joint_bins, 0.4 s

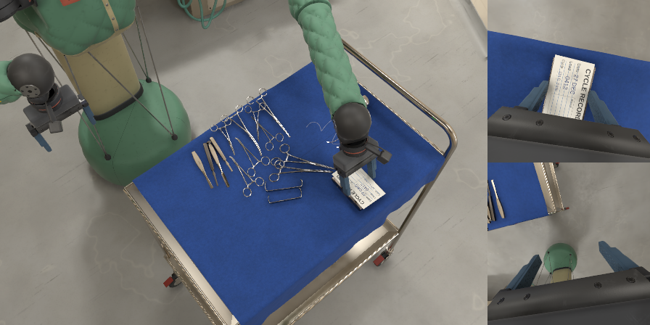R joints 111 60 -93 120 107 -98 61, 637 -281 1096, 0 0 -100, 0 -100 0, 110. L joints 92 26 -96 53 86 -68 25, 1116 250 900, 34 -2 -94, -6 -100 0, 76. Torso joints 573. Camera 1429 -301 2029, -42 27 -86, 61 79 -5

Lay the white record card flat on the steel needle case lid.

128 128 128 128 128 128 128 255 128 128 128 128 128 128 128 201 128
